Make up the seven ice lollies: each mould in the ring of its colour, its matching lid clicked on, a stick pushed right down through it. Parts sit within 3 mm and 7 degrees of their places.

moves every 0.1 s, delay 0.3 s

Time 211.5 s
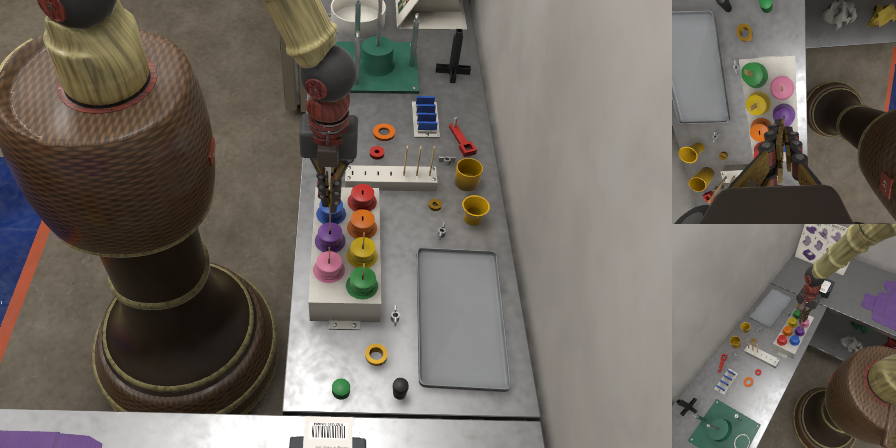C552 R495727438500600500400500506001e443570464

R498504501
R499503501
hold
hold
hold
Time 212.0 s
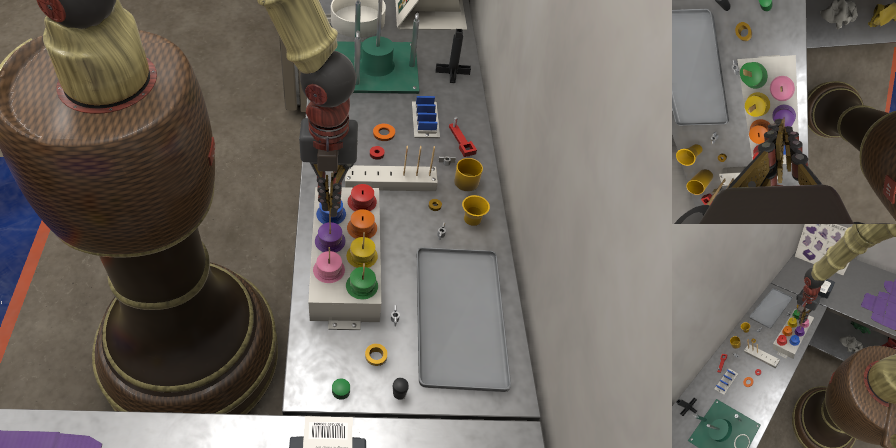C552 R494730438500600500400500506001e445572463

R498505501
R498511501
R498519501
R498524502
R498527502
R499527501
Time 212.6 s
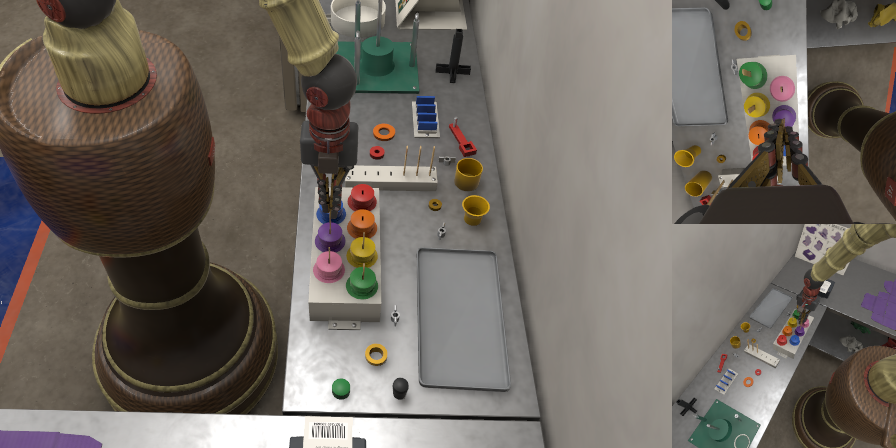C552 R495731438500600500400500506001e446573463

R498524501
R498520501
R498513501
R498508501
R498505501
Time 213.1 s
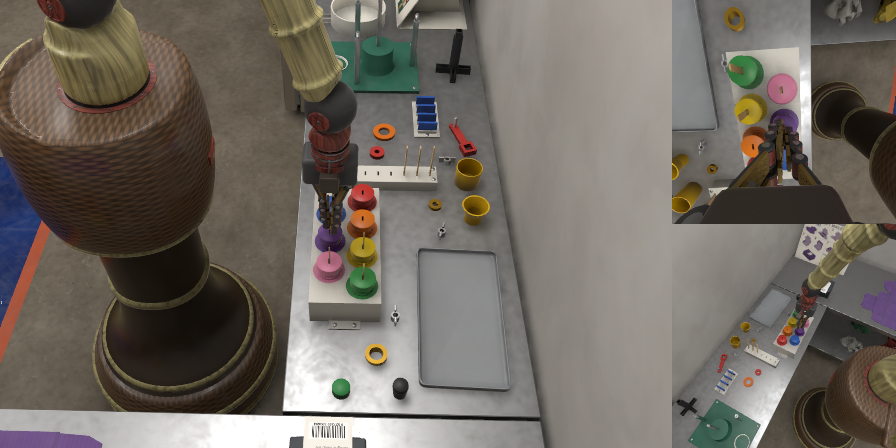C552 R495744438499600501400499506001e453581459

hold
hold
R498502501499500500510
R498500501499500500507
hold
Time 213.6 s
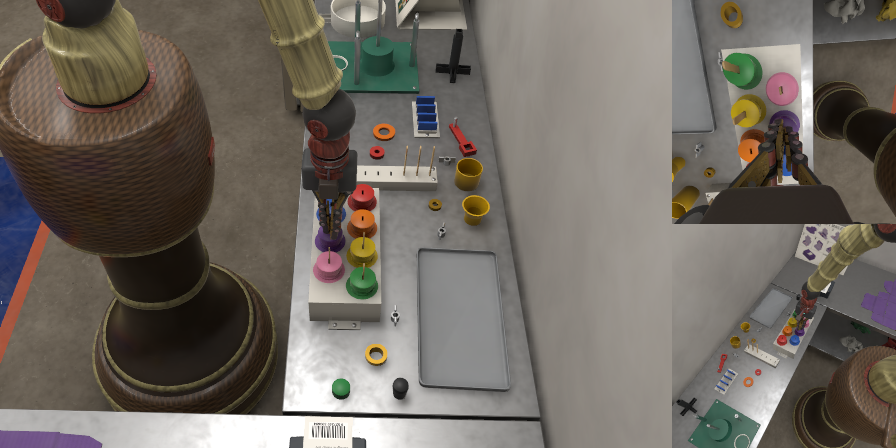C552 R495746438500600501400500506001e454583458

hold
hold
hold
hold
hold
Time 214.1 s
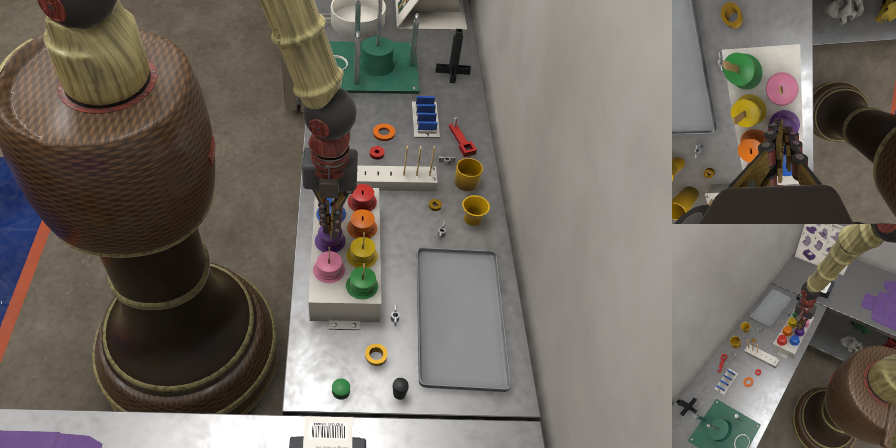C552 R495746438499600500400499506001e454583459

hold
hold
R498498501
hold
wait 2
R499492501
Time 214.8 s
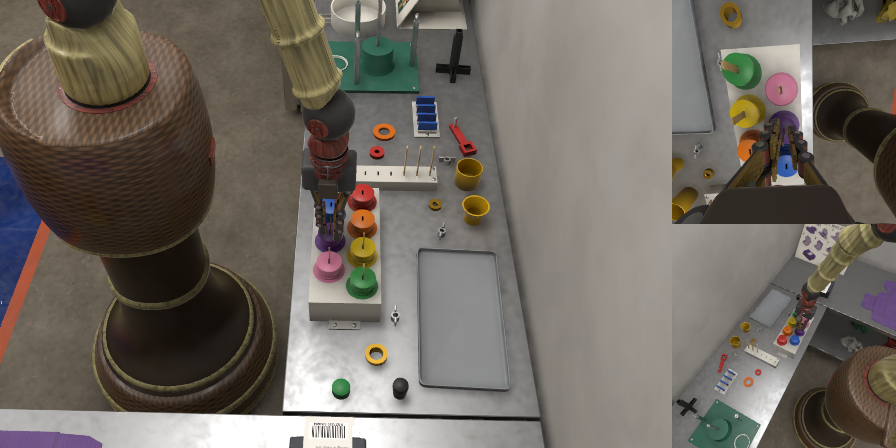C552 R494747438500600500400500506013e454583459

R500485501
R501474503
R503468507
R513470518501500500500
R523479531
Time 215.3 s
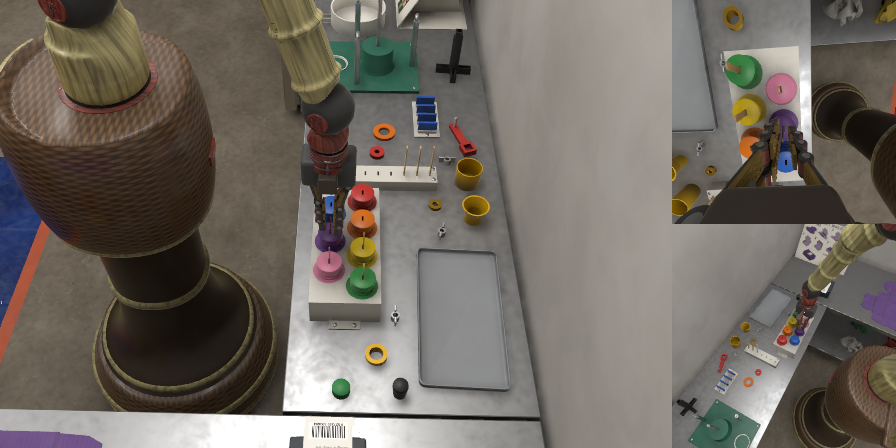C552 R494743439500600500400500506013e453581460

R531488540502499500500
R534493544
R533496545
R533497545502500499500
R533499545
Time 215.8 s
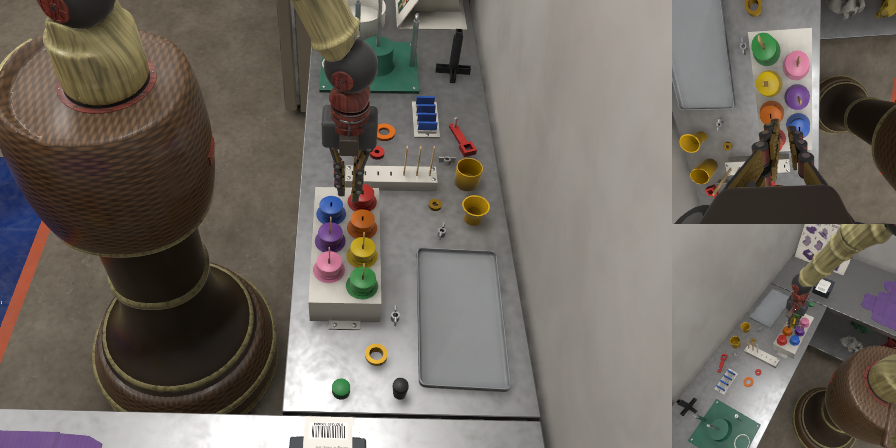C552 R505732452500600501400500505013e451574469

R533501545502500500500
R533504544502499500500
R532507542503499499500
R526511535
R520513526
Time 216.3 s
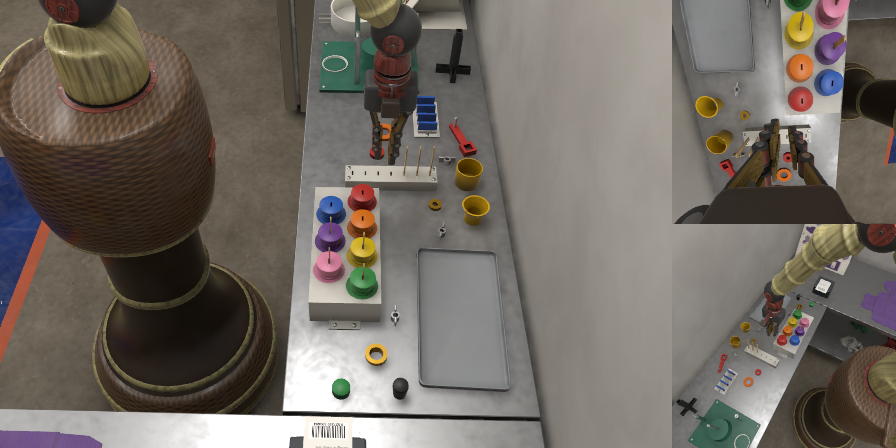C552 R523732475499600503400499505013e460578480

R510513514
R504511505
R499506499
hold
R499498499
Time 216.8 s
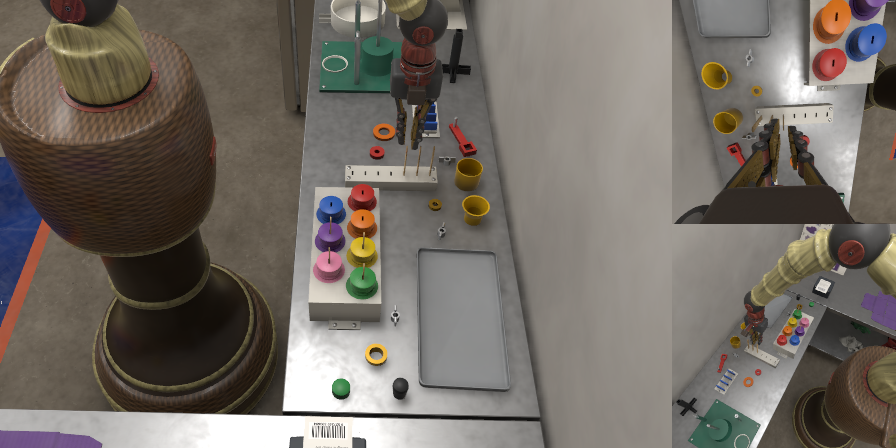C552 R535738489500600504400499504013e469586488

hold
hold
hold
R500499498
R500499497
hold
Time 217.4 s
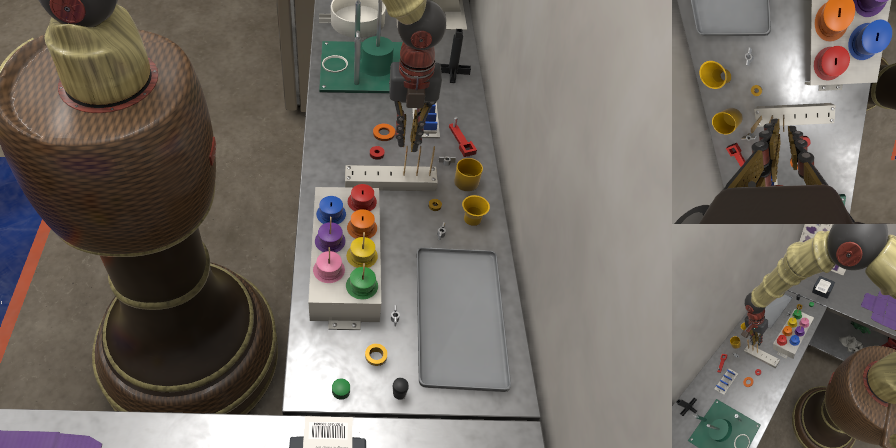C552 R535740489500600505400500504013e470587488

hold
hold
R498502499
R498507500
R499513500
R500516500
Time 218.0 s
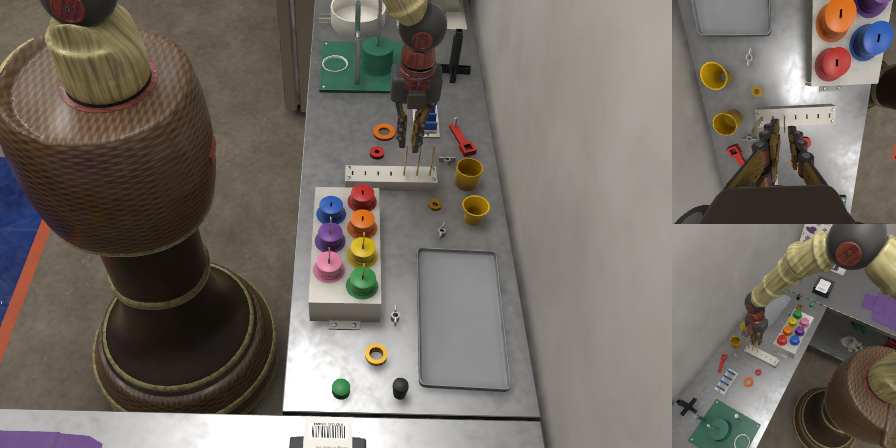C552 R535740489500600505400500504013e470587488

R498518500
R498516500500500500487
R498510500
R499504500
R499500500
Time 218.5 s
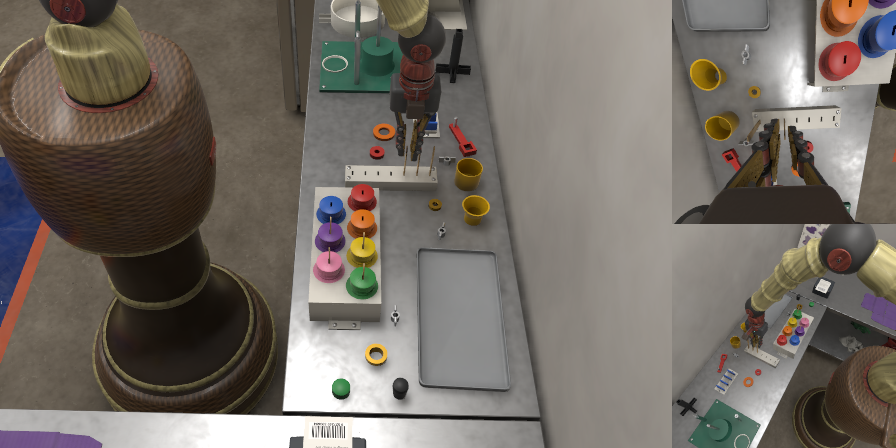C552 R535747489500600505400500504013e474592488

hold
hold
hold
hold
hold
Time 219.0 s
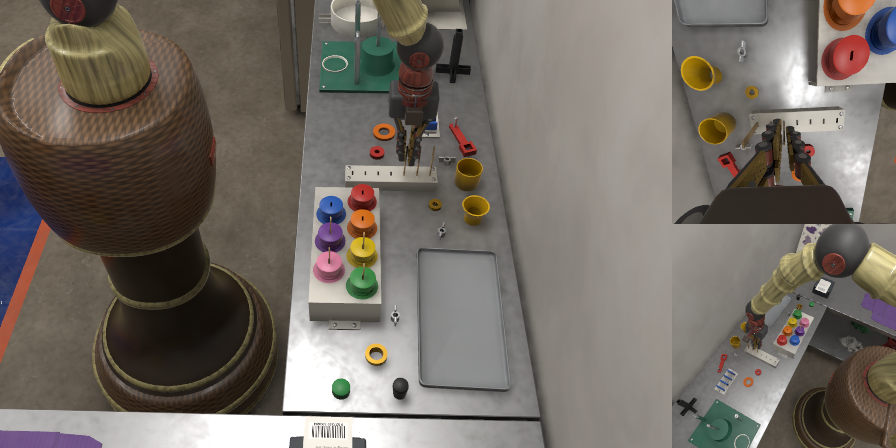C552 R535751489500600505400500504003e475595488

R499492499
R499486498
R499477498
R497471497
R492463492
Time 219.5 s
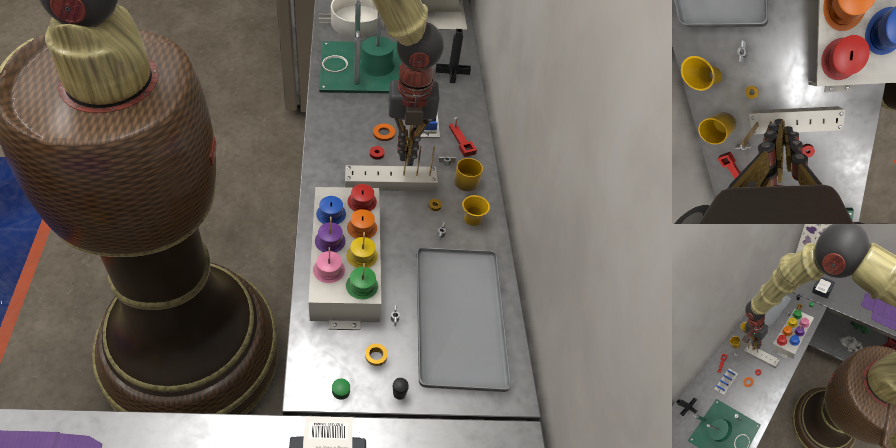C552 R535750489500600505400500504001e475594488

R485459486
R476461479
R468466473499501501500
R463473468
R462479466498501501500
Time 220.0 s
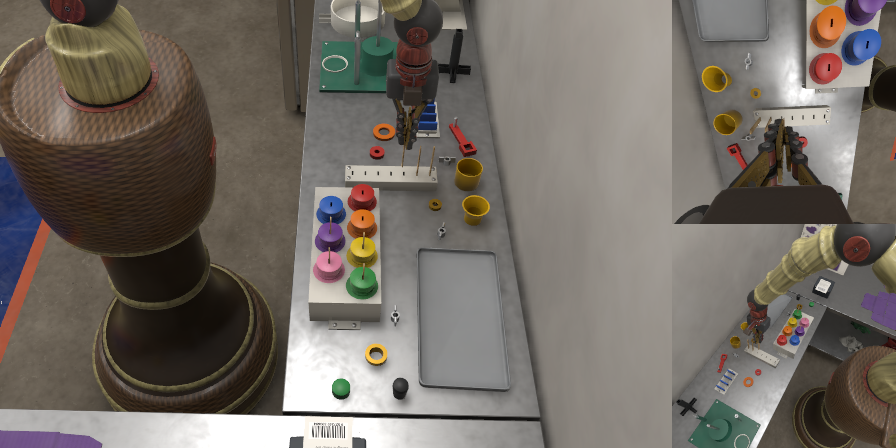C552 R532734486501600505400501504001e466583487

R460484465
R459487464498500501500
R459491464498501501500
R461496466498501501500
R468505472498500501500
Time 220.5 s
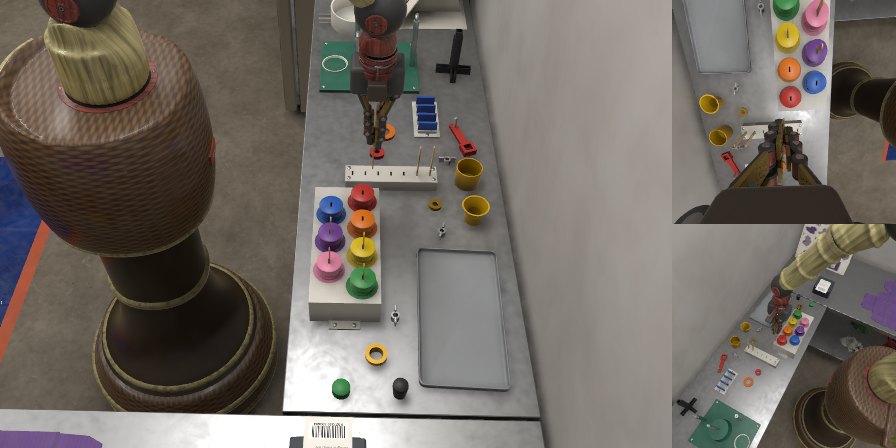C552 R514721471501600503400501506001e449570480

R476513480498500501500
R487515489
R495512496
R499506500
hold
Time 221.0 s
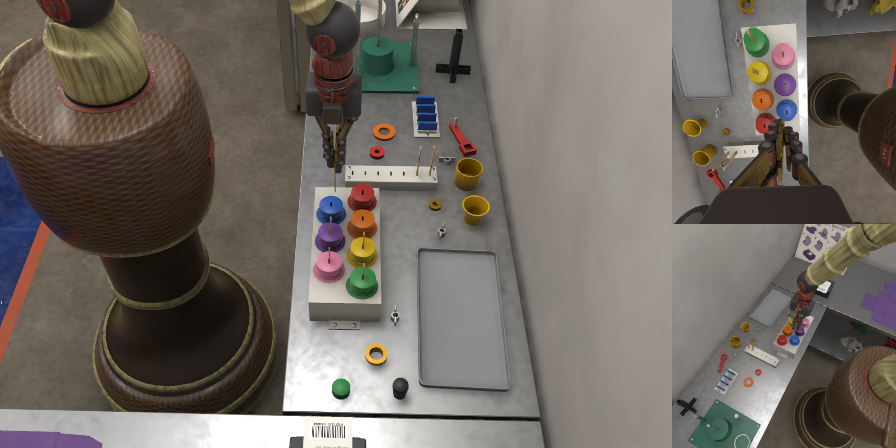C552 R497721457500600501400500506001e440566474

hold
hold
hold
hold
hold
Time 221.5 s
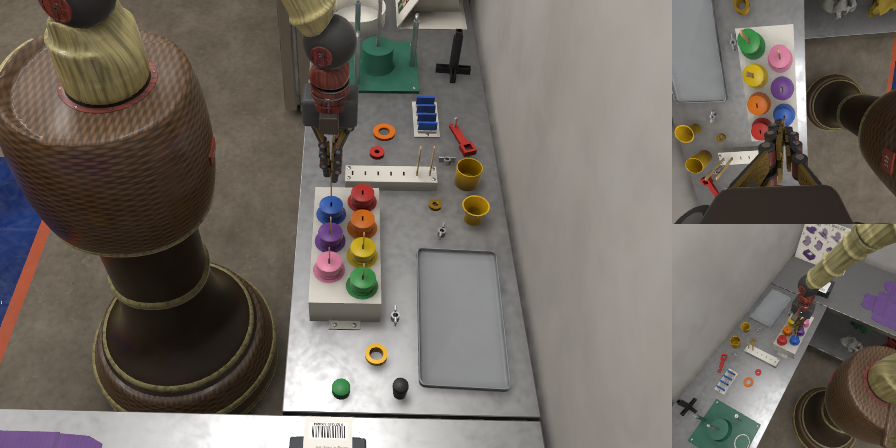C552 R495725455500600500400500506001e442568473

hold
hold
R499501501
R499503501
R499504500
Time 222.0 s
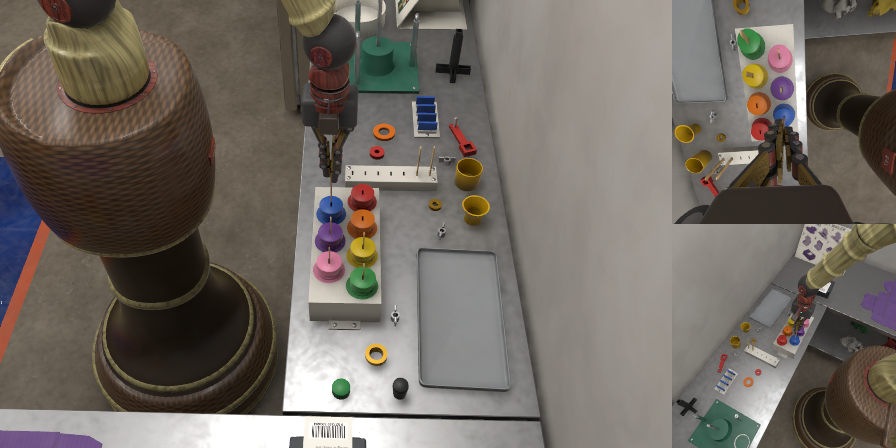C552 R495725455500600500400500506001e442568473

R500504500
R499505500
R499505500
R499505500
R499504500
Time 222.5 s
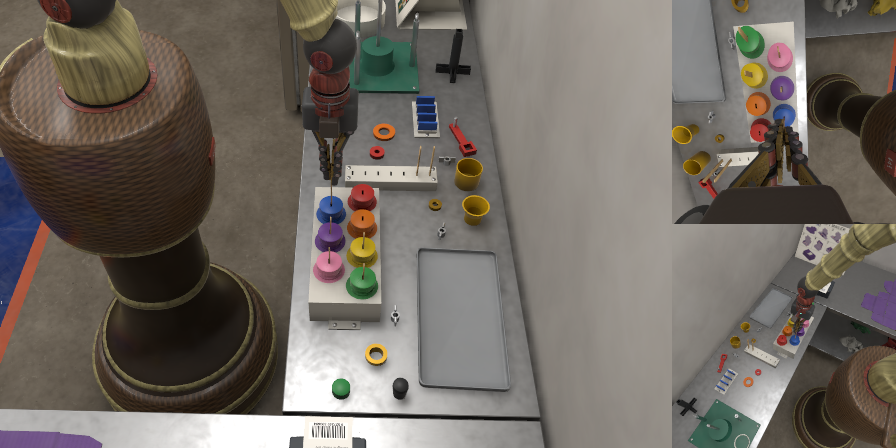C552 R495728455500600500400500506001e443569473

R499504500
hold
hold
hold
R498506501
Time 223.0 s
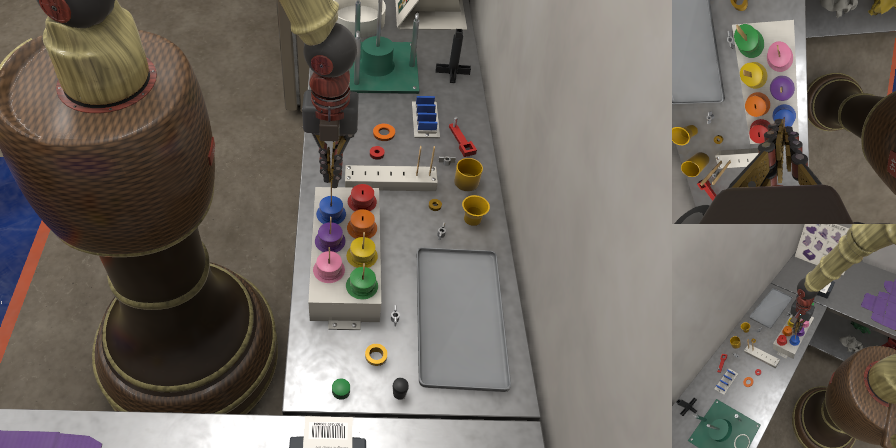C552 R495729455500600500400500506001e445570472

R498511501
R499519501
R499524501
R499528501
R498528501500500499500
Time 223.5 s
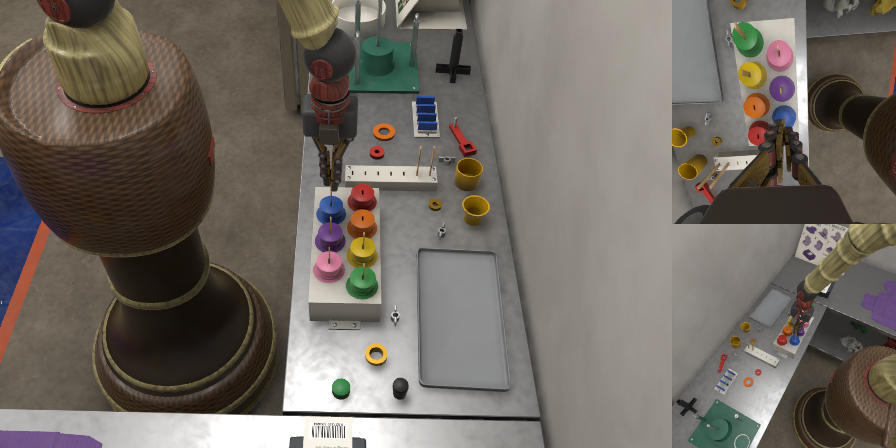C552 R495732455500600500400500506001e446571472

R498525501
R499520501
R499514501
R499508501
R498505501
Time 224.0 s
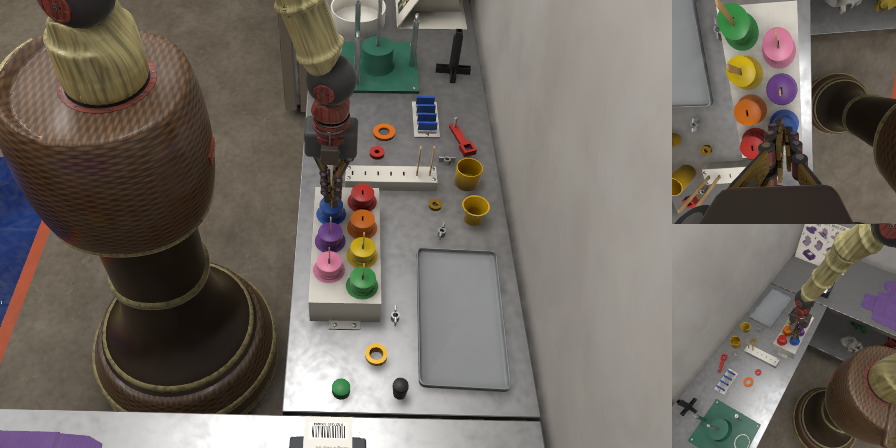C552 R495745455499600500400499506001e454579469

hold
hold
R499503501500500500510
R499500501500500500507
hold
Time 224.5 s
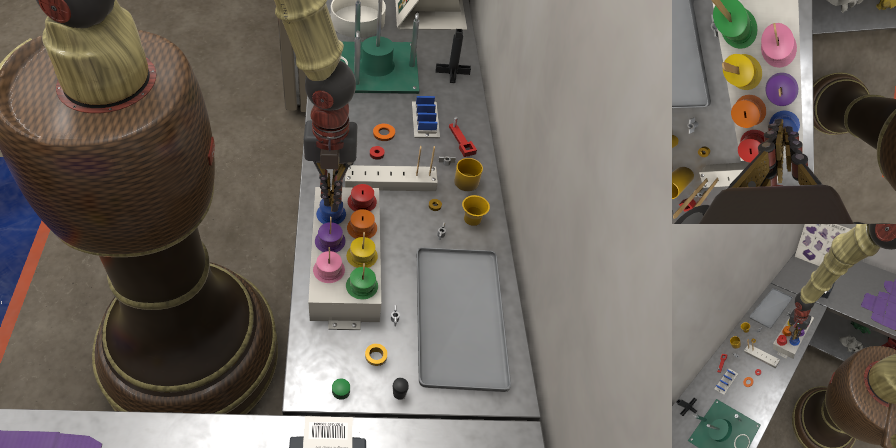C552 R495746455500600500400500506001e456581469

Re504499497
hold
hold
hold
R498498500
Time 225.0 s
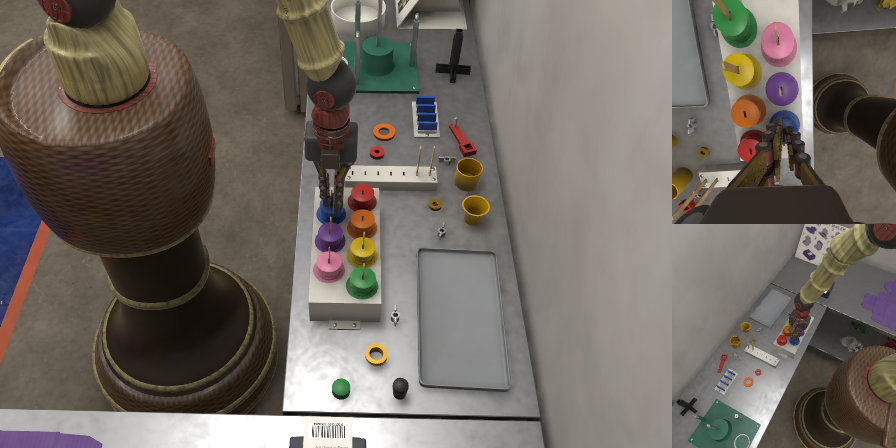C552 R495747455499600500400499506011e456581469

hold
hold
hold
R499493500
R499486500
R500474501
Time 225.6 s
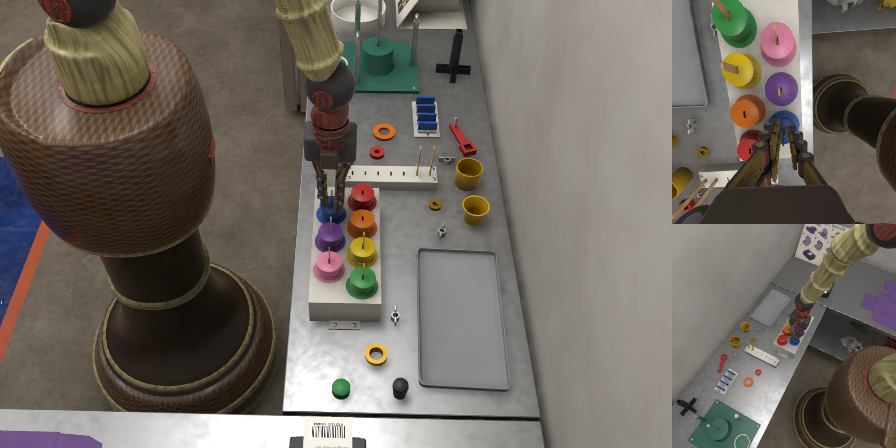C552 R495747455500600500400500506013e456581469

R502467503
R513467510501500499500
R524474518
R535483526501499500500
R541490530501499501500
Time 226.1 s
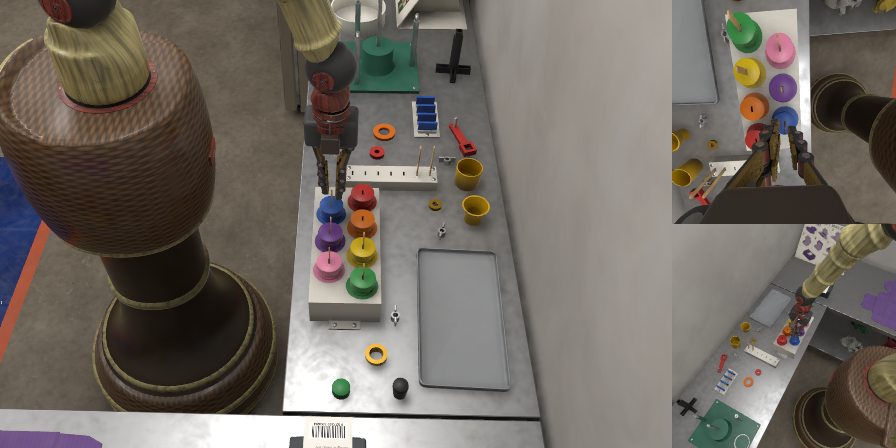C552 R496736456500600500400500506013e450575471

R542497532502499501500
R541499531
R540501531502500499500
R540502531502500499500
R540506530502499499500
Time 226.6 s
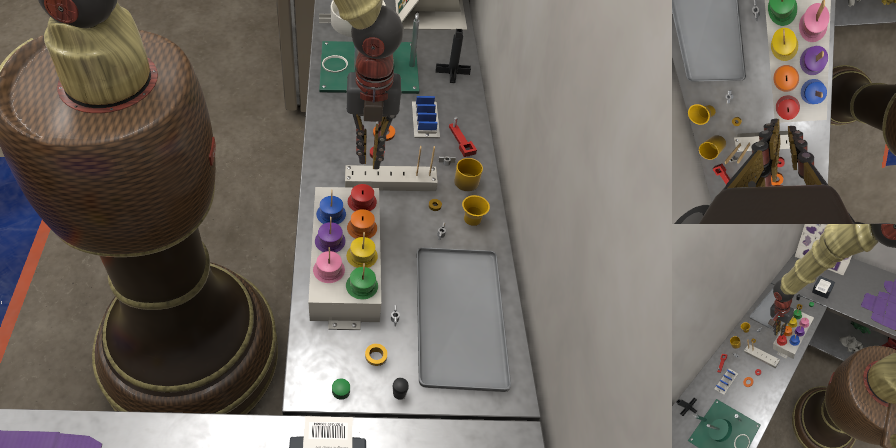C552 R516730470499600502400499505013e455575479

R538509528502499499500
R531513523502500499500
R522515516
R511514508
R503510502
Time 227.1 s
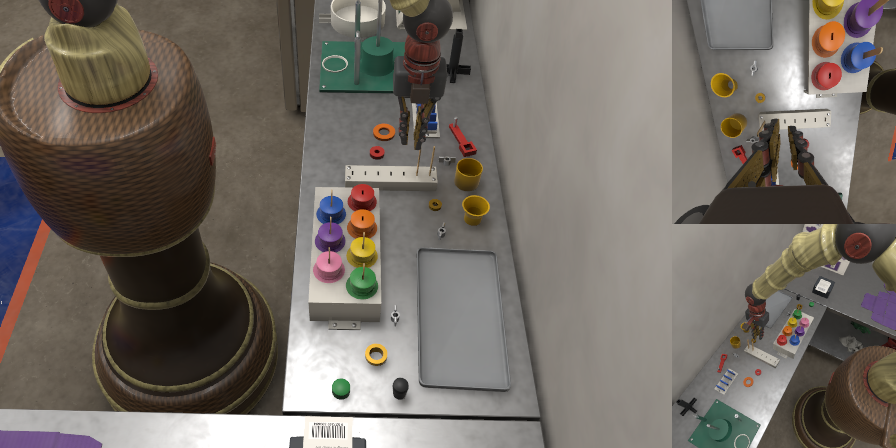C552 R537734485499600504400499504013e468584486

R499505499
hold
hold
R499498499
hold
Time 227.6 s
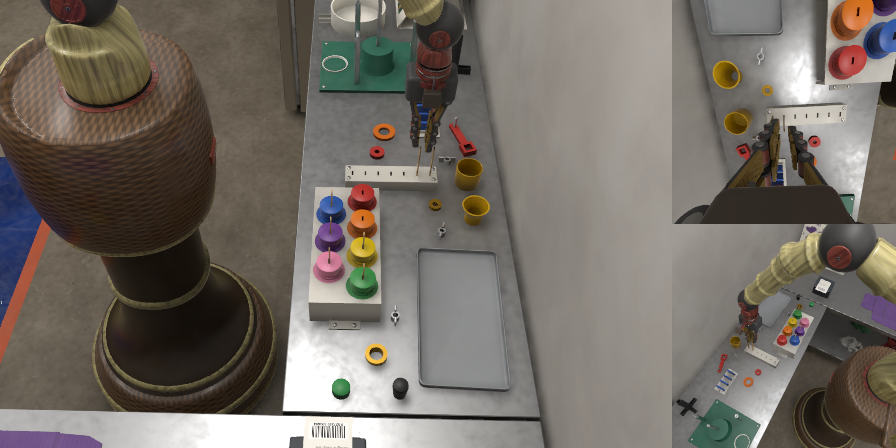C552 R542740489500600505400500505013e473590488

hold
hold
R498498498
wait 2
R499498499
hold
R499500499
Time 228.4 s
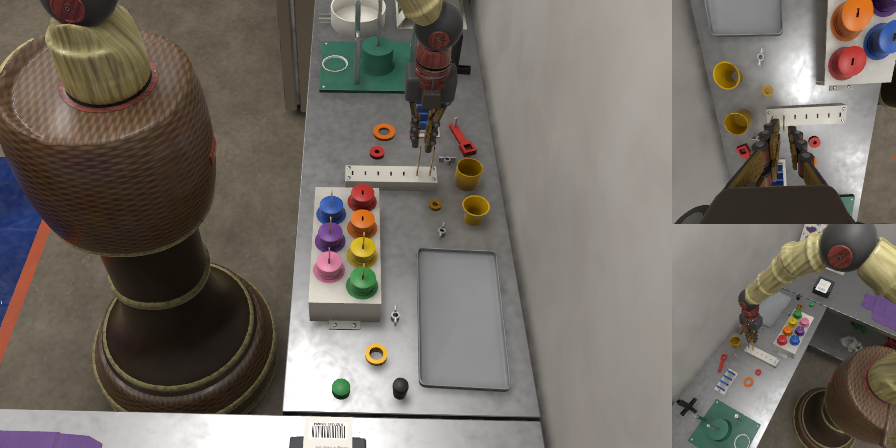C552 R542740488500600505400500505013e473590488

R499505500501499500500
R499510500
R499515500
R499517500
R498518501
R499513500500500499487
R498507500
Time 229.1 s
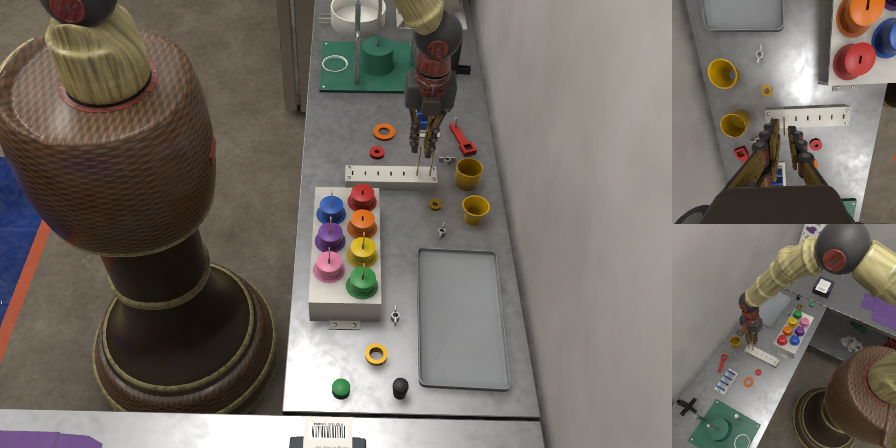C552 R542745489500600505400500504013e475593487

R499502499
hold
hold
hold
hold
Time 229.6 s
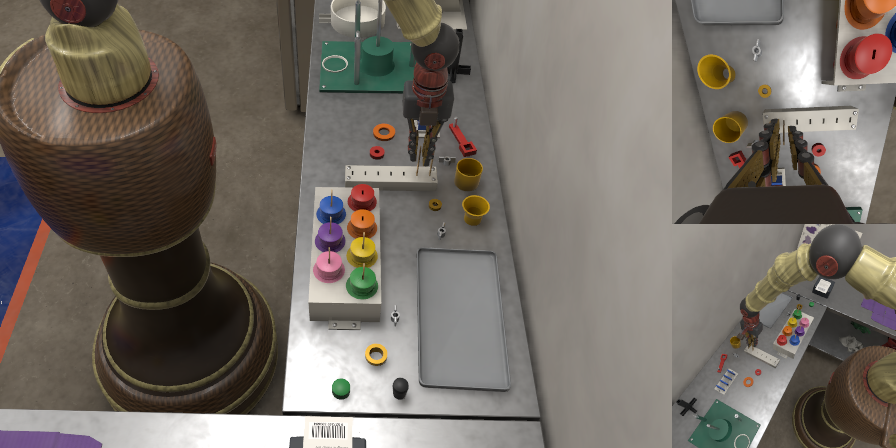C552 R542750489500600505400500504013e478597488

hold
hold
R499493499
R499486499
R499478498
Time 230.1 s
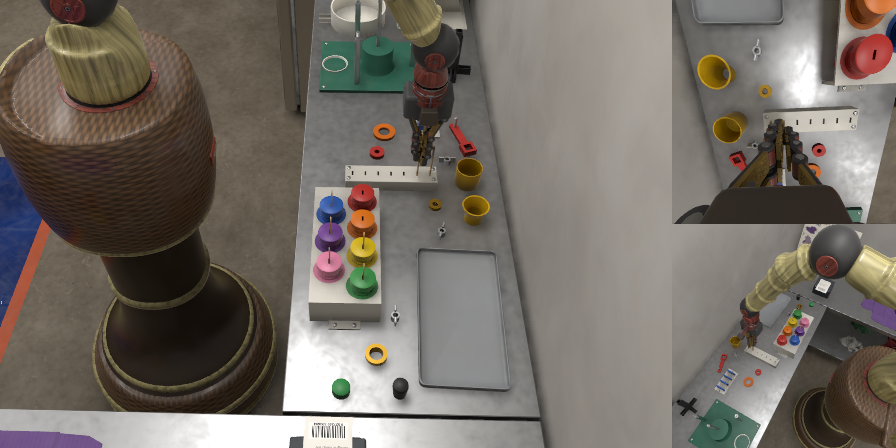C552 R542750489500600505400500504002e478597488

R497472497
R493465490
R487462482
R480465472499500501500
R474470465
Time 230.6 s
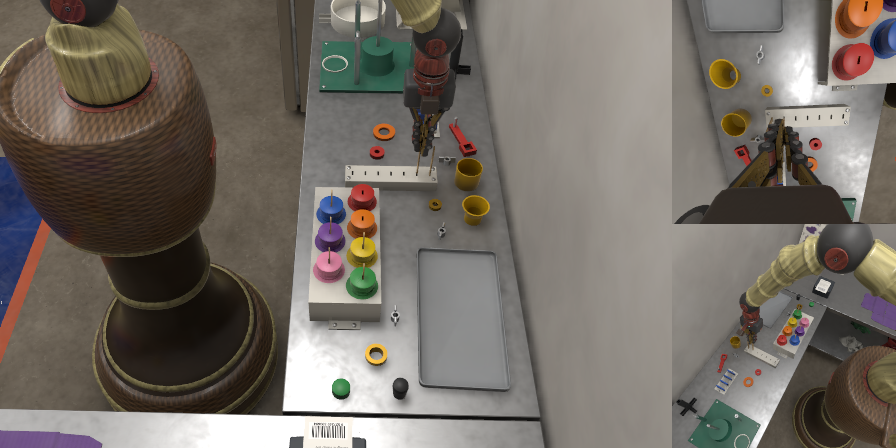C552 R541741488501600505400501504001e474592487

R472476460498500501500
R471480458
R470484458498500500500
R469487458498500500500
R469490458498500501500
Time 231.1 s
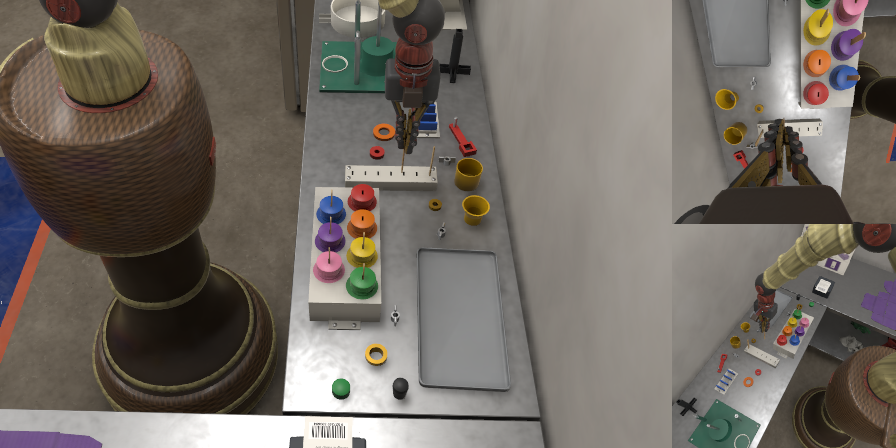C552 R530726472501600504400501504001e462578481

R470493459498500501500
R475500465
R481507474
R489511486498500501500
R495510495
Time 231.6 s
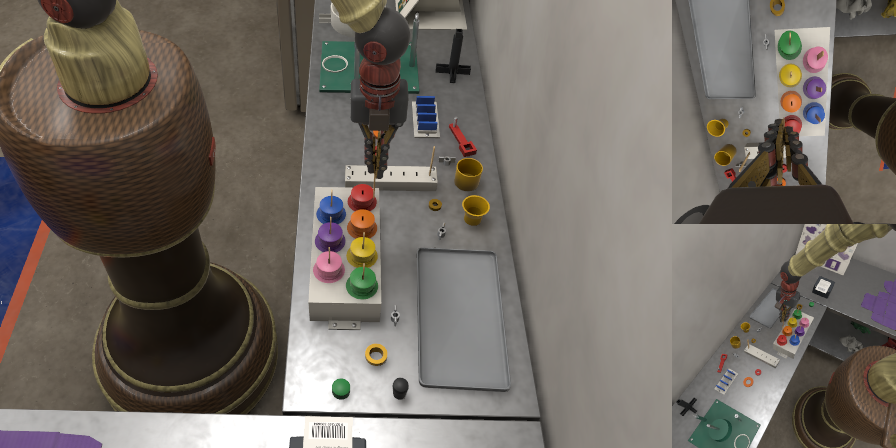C552 R515721453501600502400501504001e450571472

hold
hold
hold
hold
R499499500
